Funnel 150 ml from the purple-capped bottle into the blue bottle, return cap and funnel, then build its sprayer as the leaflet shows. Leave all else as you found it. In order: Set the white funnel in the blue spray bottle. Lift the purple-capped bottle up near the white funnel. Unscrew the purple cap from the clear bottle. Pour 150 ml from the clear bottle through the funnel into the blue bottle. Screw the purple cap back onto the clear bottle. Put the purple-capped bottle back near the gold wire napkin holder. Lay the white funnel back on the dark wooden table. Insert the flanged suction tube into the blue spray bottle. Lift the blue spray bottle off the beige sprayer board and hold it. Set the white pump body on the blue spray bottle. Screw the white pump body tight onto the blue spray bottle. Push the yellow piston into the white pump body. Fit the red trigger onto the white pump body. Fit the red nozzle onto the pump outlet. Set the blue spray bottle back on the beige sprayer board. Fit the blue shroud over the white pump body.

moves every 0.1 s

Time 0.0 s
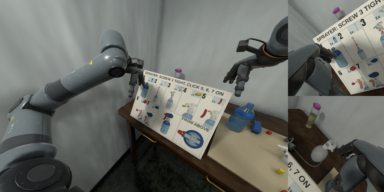C534 R590549337500600500539500592096t517487622i529606624m506607625r482607621e619543245 L490562352500600500461500408096t517513622i529394623m506393625r482393621e404561311 E523534

hold
R500499500 L500499500
R500495500e500495500 L500495500e500495500
R500490500e500490500 L500490500e500490500
R500485499e500485500 L500485499e500485500
R500482499e500482500 L500481499e500482500
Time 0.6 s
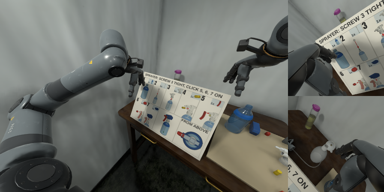C534 R590549337500600500539500592096t517487622i529606624m506607625r482607621e619542245 L490562352500600500461500408096t517513622i529394623m506393625r482393621e404560311 E523534

R500477500e500479501 L500477500e501479501
R500474500e499476501 L500474500e501477501
R500476500e499477501 L500476500e501478501
R500479500e500480500 L500480500e500480500
R500478500e500479500 L500479500e500479500
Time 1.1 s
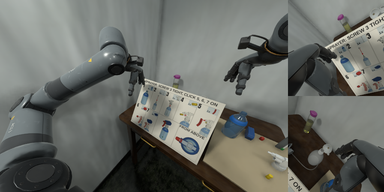C534 R590547337500600500539500592096t517487622i529606624m506607625r482607621e619542246 L490561352500600500461500408096t517513622i529394623m506393625r482393621e405560312 E523534

R500478500e500478500 L500478500e500478500
R500478499e500479500 L500478500e500478500
R499480499e500480500 L500480500e500480500
R499481500e500480500 L500481500e500481500
R500481501e500480500 L500481500e499481499
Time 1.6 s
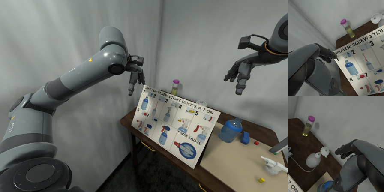C534 R590547337500600500539500592096t517487622i529606624m506607625r482607621e619542246 L490560352500600500461500408096t517513622i529394623m506393625r482393621e405560312 E523534

R500480500e500480500 L500480500e500480500
R500480499e500480500 L500480499e500480500
R500480499e500481500 L500481499e500480500
R500481500e500481500 L500481500e500481500
R500481500e500480500 L500480500e500481500
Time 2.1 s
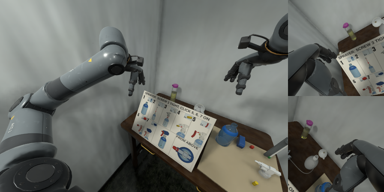C534 R590547337500600500539500592096t517487622i529606624m506607625r482607621e619542246 L490560352500600500461500408096t517513622i529394623m506393625r482393621e405560312 E523534

R500480500e500480500 L500479500e500480500
R500481500e500481500 L500481500e500481500
R500481500e500481500 L500481500e500481500
R500481500e500481500 L500482500e499481500
R500480500e500481500 L500481500e500481500
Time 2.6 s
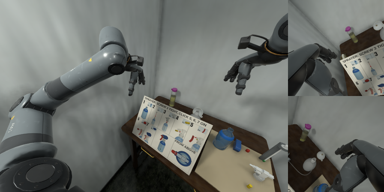C534 R590547337500600500539500592096t517487622i529606624m506607625r482607621e619542246 L490560352500600500461500408096t517513622i529394623m506393625r482393621e405560312 E523534

R500481500e500481500 L500481499e500481500
R500481500e500481500 L500480500e500481500
R500482499e500482500 L500481500e500481500
R500483499e500483500 L500483500e499483499
R500486500e501484499 L500486500e499485499
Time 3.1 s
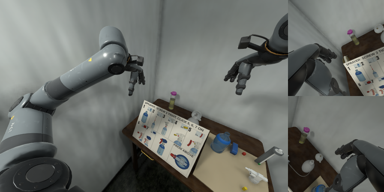C534 R590547337500600500539500592096t517487622i529606624m506607625r482607621e619542246 L490560352500600500461500408096t517513622i529394623m506393625r482393621e405560312 E523534

R500490500e501487499 L500491500e498487498
Re501493499 L500496500
hold
hold
hold
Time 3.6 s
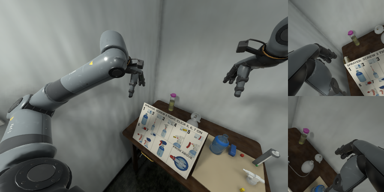C534 R590549337500600500539500592096t517487622i529606624m506607625r482607621e619543245 L490563352500600500461500408096t517513622i529394623m506393625r482393621e404560311 E523534

hold
E499501
E486512
E462532
E439551
E432557
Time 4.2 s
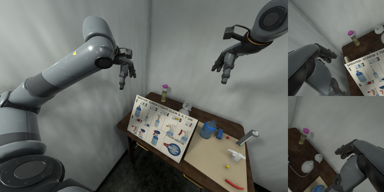C540 R576547347500600500528500596096t517487622i529606623m506607625r482607621e616540260 L475560351500600500473500404096t517513622i529394623m506393625r482393621e394558299 E516540

E448543
hold
hold
hold
hold
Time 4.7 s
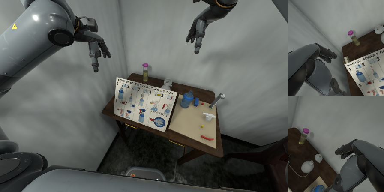C549 R553544360500600500510500600096t517487622i529606624m506607625r482607621e608537282 L453557345500600500491500400096t517513622i529394623m506393625r482393621e383555280 E506549

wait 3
R499500500
R497501499499500502500
R494504497498501504500
R490507495498501507500e502501498
R486509493497502510500e504499495
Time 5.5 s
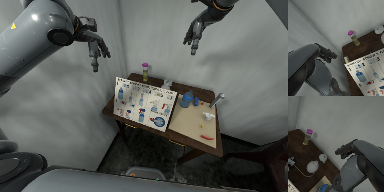C549 R549546359492600498511503599096t517487622i529606623m506607625r482607621e609538282 L453557345500600500491500400096t517513622i529394623m506393625r482393621e383555280 E506549

R484511491495503513500e504502496
R481512489493503515500e504503496
R478514487491504517500e504504496
R475514484488506520500e505505495
R473513482486508523500e506505494
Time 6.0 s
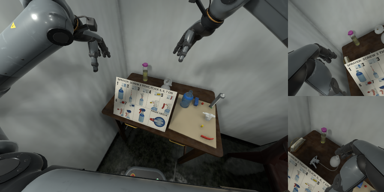C549 R537553351461591484515524596096t517487622i529606623m506607625r482607621e611539280 L453557345500600500491500400096t517513622i529394623m506393625r482393621e383555280 E506549

R472511480483511524500e507506493
R472509478479513526500e506505493
R473506478476515528500e507507492 L500500499
R473502480472517529500e507507492
R475497483468520530500e507505491
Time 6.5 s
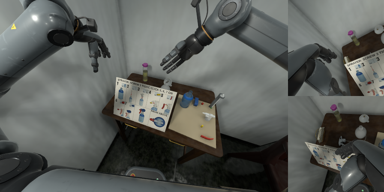C549 R520555340418548470515570570096t517487622i529606623m506607625r482607621e614542276 L453557345500600500491500400096t517513622i529394623m506393625r482393621e383555280 E506549

R477491487465522530500e507504490
R479483494463524532500e506505491
R482474504460527533500e506502491
R487466515459529535500e505501492
R493459527459531537500e504499493
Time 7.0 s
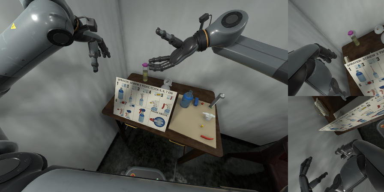C549 R510539343403479508479598505096t517487622i529606623m506607625r482607621e617544271 L453557345500600500491500400096t517513622i529394623m506393625r482393621e383555280 E506549

R500455537461531537500e502497496
R508454542465531536500e501495497
R515458544467531535500e500496499
R521466543469530533500e499495500
R525474540470529531500
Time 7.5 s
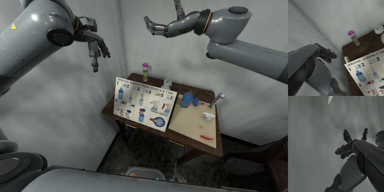C549 R518517368451456576420557481096t517487622i529606623m506607625r482607621e617541271 L453557345500600500491500400096t517513622i529394623m506393625r482393621e383555280 E506549

R529485535469529530500
R531495531468528529500
R532506525468527528500e498492501
R532515518468527527500e498498503
R531525511468527527500e498499503
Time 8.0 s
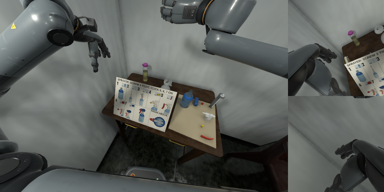C549 R537521383511503599401503511096t517487622i529606623m506607625r482607621e616537271 L453557345500600500491500400096t517513622i529394623m506393625r482393621e383555280 E506549

R530530505468527527500e498499503
R527531499469527528500e497499504
R523533493470527529500e497501505
R520532488471528529500e497504506
R517531485473528529500e497505506
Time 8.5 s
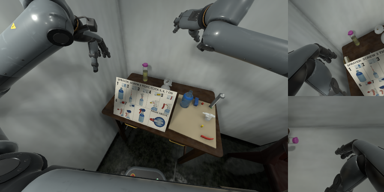C549 R551541379535566566426476563096t517487622i529606623m506607625r482607621e615538273 L453557345500600500491500400096t517513622i529394623m506393625r482393621e383555280 E506549

R513528484476528528500e497508507
R511524484479527525500e497509507
R509520484481525522500e498511506
R508517485484523520500e498510505
R506514486486521517500e499511504
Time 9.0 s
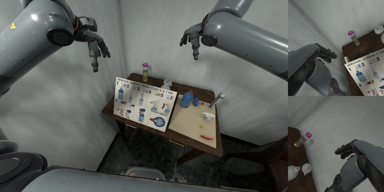C549 R555554369519595523475482595096t517487622i529606623m506607625r482607621e614543276 L453557345500600500491500400096t517513622i529394623m506393625r482393621e383555280 E506549

R505512487488519515500e498508504
R505510489489517512500e498508504
R504508491491514510500e498506503
R503507493493512508500e500506501
R503504494495509505500e499505502
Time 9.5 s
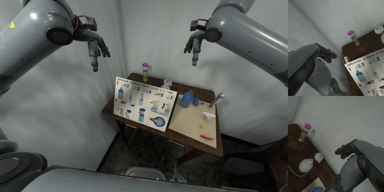C549 R557559363503600503505497600096t517487622i529606623m506607625r482607621e614547277 L453557345500600500491500400096t517513622i529394623m506393625r482393621e383555280 E506549

R502502496496506504500
R501502497497504502500
hold
R499500500500500500500
hold
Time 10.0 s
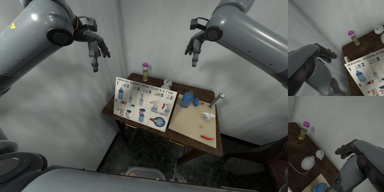C549 R557560362500600500509500600096t517487622i529606623m506607625r482607621e614548277 L453557345500600500491500400096t517513622i529394623m506393625r482393621e383555280 E506549

hold
hold
B504500493
B512500481
R502501501 B521499464
L503501505 B529499450
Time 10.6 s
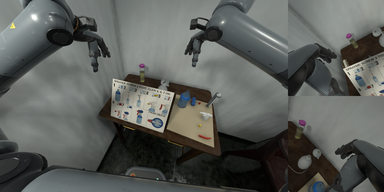C549 R558559362500600500509500600096t517487622i529606623m506607625r482607621e615548279 L453556346500600500491500400096t517513622i529394623m506393625r482393621e384555281 E506549

B536498440
R504502502 L504501503 B542497433
B544497428
B545497428
B544497430
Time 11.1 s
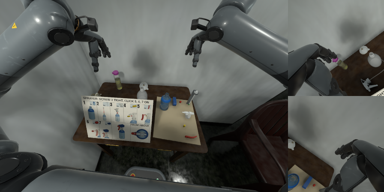C549 R558560362500600500509500600096t517487622i529606623m506607625r482607621e614548277 L454557345500600500491500400096t517513622i529394623m506393625r482393621e384555280 E506549

R500499499 B541497434
B535498443
B529499455
L499498496 B521499468
R497498497 L497498496 B512499481
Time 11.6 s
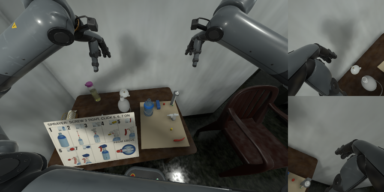C549 R558560362500600500509500600096t517487622i529606623m506607625r482607621e613548276 L453557345500600499491499400096t517513622i529394623m506393625r482393621e383555279 E506549

hold
R497498497 L497499496
L498499497
hold
hold
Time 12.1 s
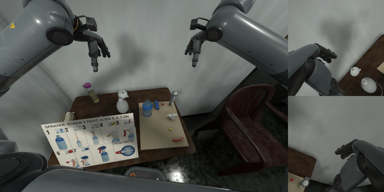C549 R557559362500600500509500600096t517487622i529606623m506607625r482607621e614548278 L453556345500600500491500400096t517513622i529394623m506393625r482393621e384555280 E506549

hold
hold
hold
hold
hold
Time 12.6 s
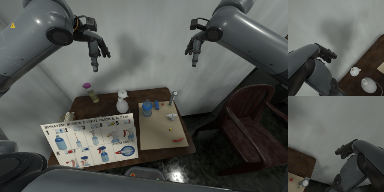C549 R557560362500600500509500600096t517487622i529606623m506607625r482607621e614548278 L453557345500600500491500400096t517513622i529394623m506393625r482393621e383555280 E506549

B500500500
Lr501507501
Lr503532498
Lr505561475
Lr504558450
